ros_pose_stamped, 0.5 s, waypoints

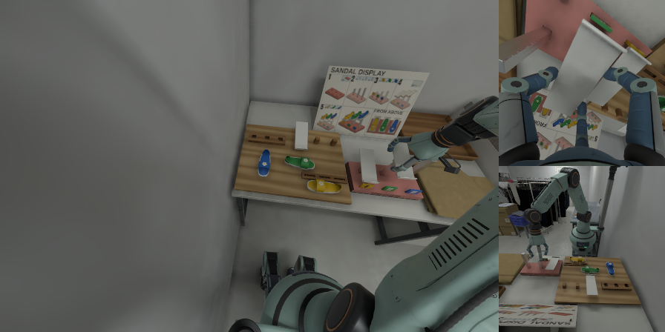R 457 -296 945, 19 -1 -98, 1 100 0, 75, tips 0 -48 146, 38 22 147, -39 22 147. Base. Camera 42 219 1465, 52 7 -85, 13 -99 0
pose: {position: {x: 0.4573, y: -0.2963, z: 0.9450}, orientation: {x: 0.005, y: 0.995, z: -0.002, w: 0.097}}
gripper: {position: 0.0751}
thumb: {thumb_x: 0.0000, thumb_y: -0.0478, thumb_z: 0.1465}
index: {index_x: 0.0382, index_y: 0.0222, index_z: 0.1466}
middle: {middle_x: -0.0386, middle_y: 0.0224, middle_z: 0.1467}
base: {forward: 0.0000, left: 0.0000, turn_left: 0.000}

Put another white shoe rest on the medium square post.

pose: {position: {x: 0.4572, y: -0.2962, z: 0.9324}, orientation: {x: 0.005, y: 0.995, z: -0.002, w: 0.097}}
gripper: {position: 0.0604}
thumb: {thumb_x: 0.0000, thumb_y: -0.0415, thumb_z: 0.1458}
index: {index_x: 0.0359, index_y: 0.0179, index_z: 0.1463}
middle: {middle_x: -0.0363, middle_y: 0.0179, middle_z: 0.1464}
base: {forward: -0.0003, left: -0.0001, turn_left: 0.000}
